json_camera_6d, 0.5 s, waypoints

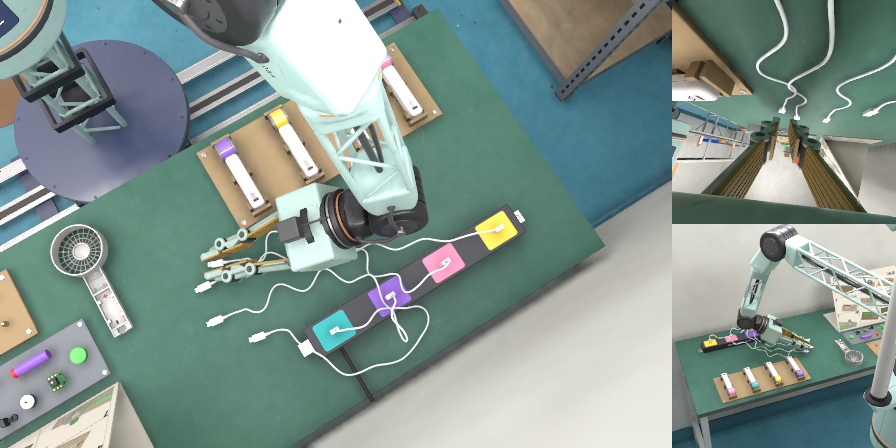R -198 67 984, -84 30 46, 24 95 -19, 19. Base. Camera 1024, 1 -20 -98
{"arm": {"position": [-0.198, 0.067, 0.984], "rotation": [0.491, 0.046, 0.870, 0.239, 0.953, -0.185], "gripper": 0.019}, "base": [0.000, 0.000, 0.000]}

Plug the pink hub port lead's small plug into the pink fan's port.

{"arm": {"position": [-0.190, 0.056, 0.990], "rotation": [0.452, 0.078, 0.889, 0.203, 0.961, -0.188], "gripper": 0.019}, "base": [0.000, -0.001, 0.000]}
